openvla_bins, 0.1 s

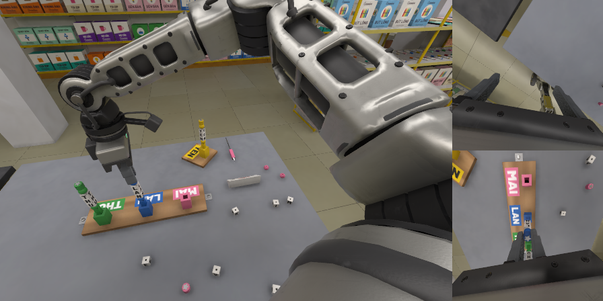R -222 58 445, 0 76 65, 41 59 -69, 14. L -506 260 155, 0 76 65, 77 -41 48, 110. Base. Camera 500, 0 -76 -65

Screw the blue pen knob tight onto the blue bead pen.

128 128 128 128 128 128 68 128 128 128 128 128 128 255 128 128 128
